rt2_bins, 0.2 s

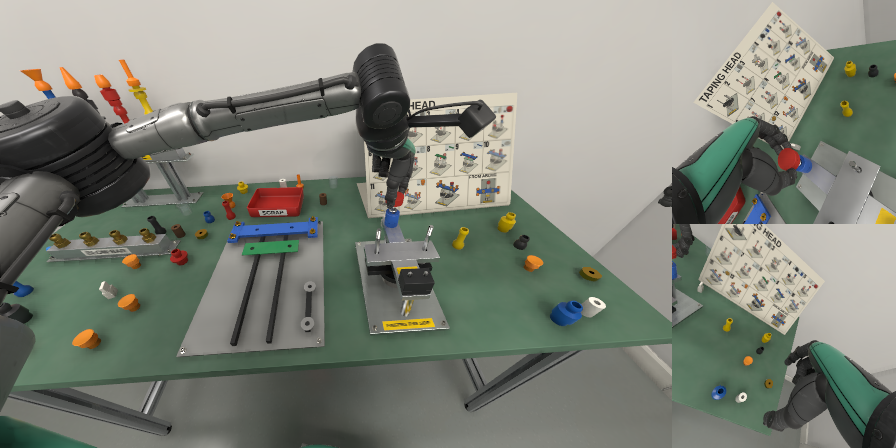R 459 -378 216, -1 0 -100, 98 18 -1, 53, tips 15 0 124, 15 93 125, 6 44 74, -10 40 66, -22 39 60. L 540 -9 160, -1 1 -100, -97 25 1, 27, tips 15 -27 124, 24 -69 126, 6 -68 125, -10 -43 56, -22 -41 51. Base. Head 12 31. Camera 165 19 404, 74 18 -65, 20 -98 -4

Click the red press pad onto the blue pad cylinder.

0 128 128 128 128 128 128 113 128 128 128 128 128 128 128 128 128 128 128 128 128 128 128 128 128 124 128 128 128 223 128 128 128 128 128 128 128 128 128 128 128 128 128 128 128 128 128 128 128 128
